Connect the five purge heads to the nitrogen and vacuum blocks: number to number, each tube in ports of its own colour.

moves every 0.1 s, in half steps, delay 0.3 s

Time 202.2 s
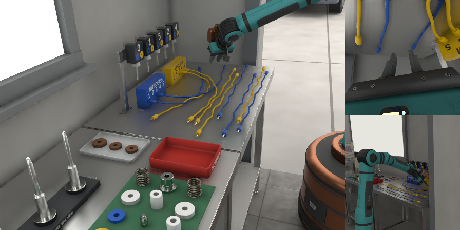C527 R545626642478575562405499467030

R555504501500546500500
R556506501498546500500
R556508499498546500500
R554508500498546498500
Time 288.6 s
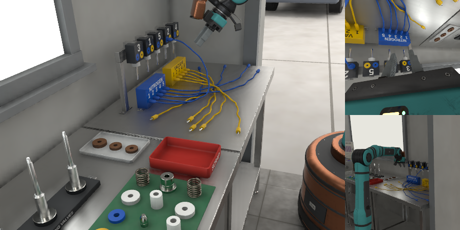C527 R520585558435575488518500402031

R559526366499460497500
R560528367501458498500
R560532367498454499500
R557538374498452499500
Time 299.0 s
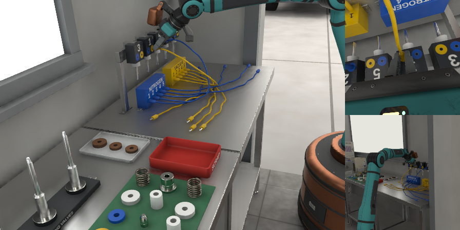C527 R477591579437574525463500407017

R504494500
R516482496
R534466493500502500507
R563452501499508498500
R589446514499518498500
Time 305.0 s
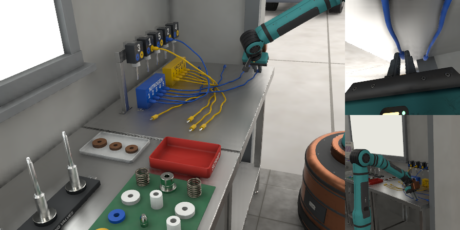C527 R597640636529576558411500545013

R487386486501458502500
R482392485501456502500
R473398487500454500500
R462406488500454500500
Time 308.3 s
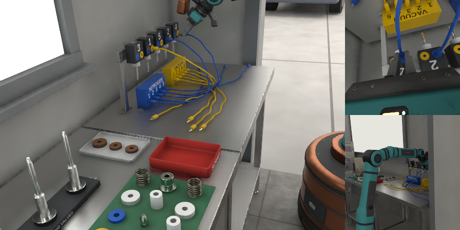C527 R507591635440576524463500407013

R483500507
R482498509
R480496510
R480498510
R478500511501500504500
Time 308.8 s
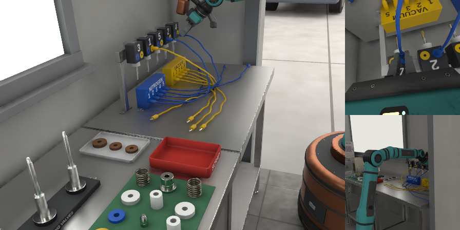C527 R506591635438575524463499407013

R475498512503500507500
R471498514504500509500
R469498514
R469500514
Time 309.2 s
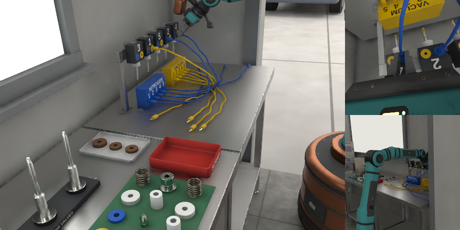C527 R502591636438574524463499407013

R477500511
R488500507501500504500
R499498503500500500500
R504498500
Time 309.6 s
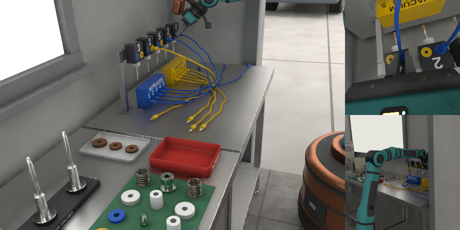C527 R500591637437574525463500407013

R506498500
R506498500500502500500
hold
hold
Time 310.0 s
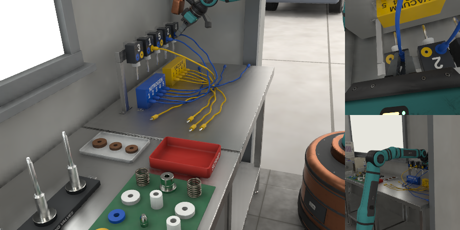C527 R500591637437574524464500407013

hold
R506498500500500500511
hold
hold
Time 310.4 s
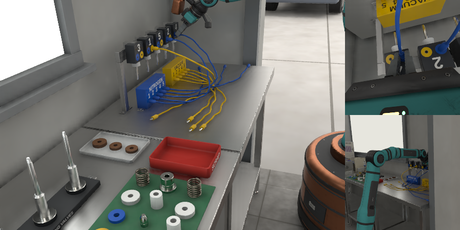C527 R500591637437574525463500407013

hold
R508490499
R519474495
R543458494500506500507
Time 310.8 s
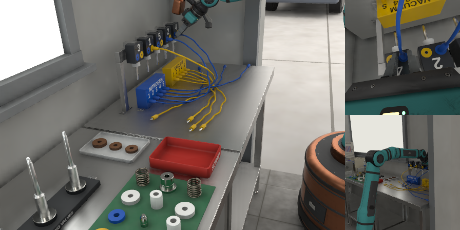C527 R501591637437574525463500407024

R569446496500516500500
R593450506499528498500
R603466516499538498500
R608484525499544498500
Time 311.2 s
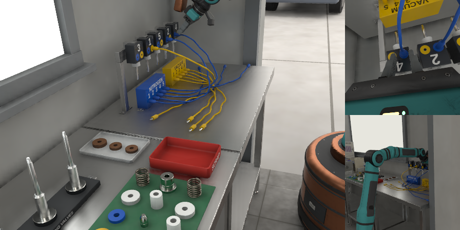C527 R505587636438574526462500408031

R608494529499548498500
R611500530499550498500
R610508529499550498500
R610514531500550497500
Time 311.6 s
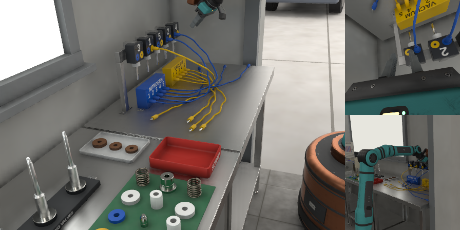C527 R522582639445575538442499418031

R609518528500548497500
R610520528500550497500
R612520527498550499500
R612522528498550499500
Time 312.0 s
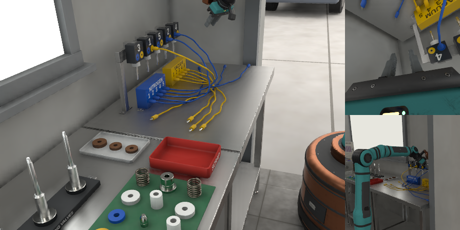C527 R540583644459575552421499438031

R612522527499548497500
R607526525499548497500
R602532523499550497500
R594544520499550498500
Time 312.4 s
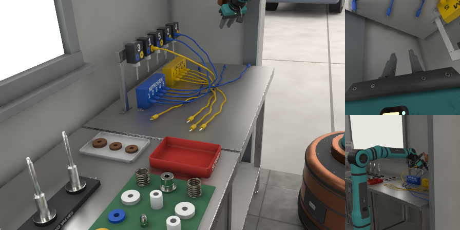C527 R559587649475576560407499463031

R584556517498550498500
R573568513498550498500
R562580511500550500500
R548596507500550500500
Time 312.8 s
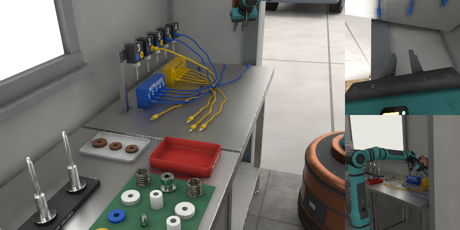C527 R576593653494576564400499491031

R537612504500548498500
R524616500500542498500
R514610499500530498500
R507590496500520500500
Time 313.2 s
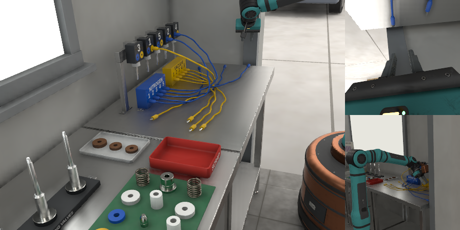C527 R586608655512576563402499521031

R503564497
R501538497
R502516499
hold
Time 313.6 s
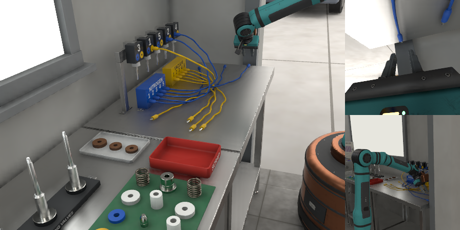C527 R588626654524576560407500538031

hold
hold
R506512510500502500496
R510528520500504500500
R512546523
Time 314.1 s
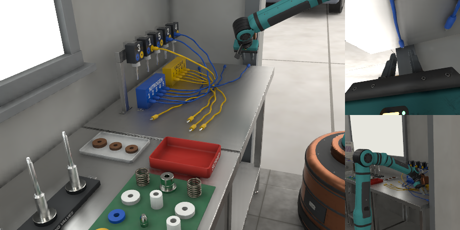C527 R588629654524576560408500538031

R510554519500504500500
R507544512
R505530507
R503514501
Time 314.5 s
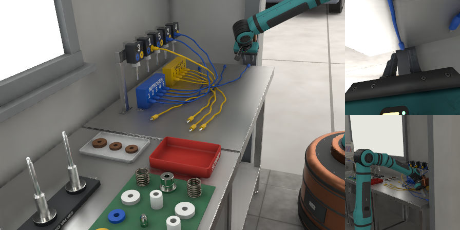C527 R589634657526576559408500540027

hold
hold
R502498499498500501473
hold
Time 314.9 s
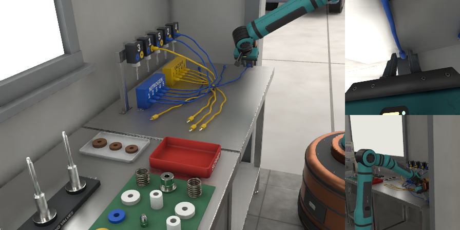C527 R590640658526576559409500541027

hold
hold
hold
hold
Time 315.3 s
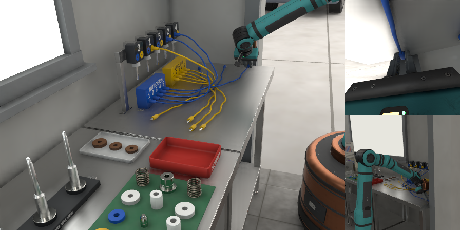C527 R590640658526577559409500541014

hold
hold
R500498500
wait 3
R502480499
R501458497500498500500
R495424489500492500500
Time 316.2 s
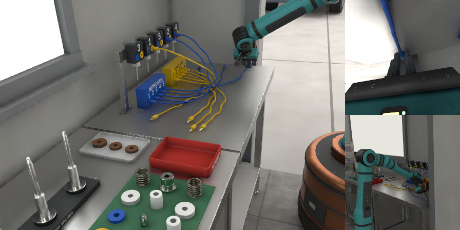C527 R590640658526577558409500541013

R491398480500482500500
R486378471500474500500
R481370464501466502500
R473372454501462502500
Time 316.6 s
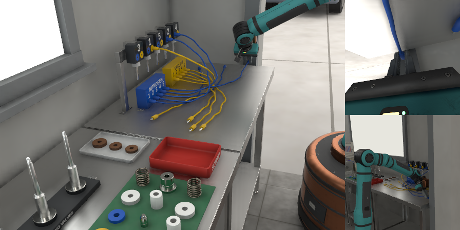C527 R589635658525577559408500540013

R467378443500458500500
R457390430500456500500
R450404419500454500500
R441422407500452500500
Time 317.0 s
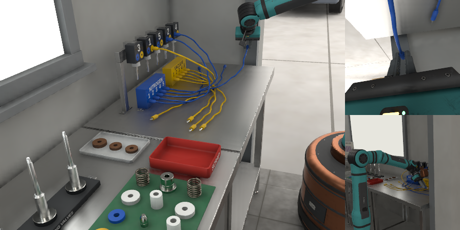C527 R585611651512577563402500519013

R433436398500452502500
R429454391500452502500
R424466387500452502500
R422476384500452500500
